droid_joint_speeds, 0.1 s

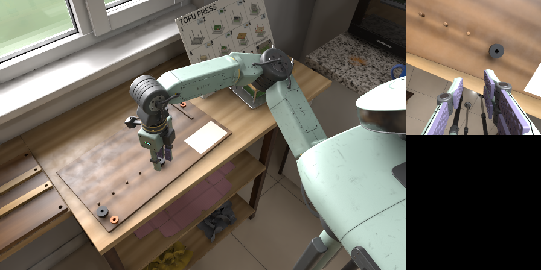R joints 4 115 -75 100 -62 100 59, 510 360 111, 0 -1 -100, 67 -74 1, 32. Torso joints 586. Base. Camera -40 484 864, 59 -27 -76, -41 -91 1

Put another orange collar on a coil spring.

[-0.70, -0.17, -0.17, -0.37, -0.25, 0.05, 0.62, 0.74, 0.005, 0.000, 0.000, 0.00]
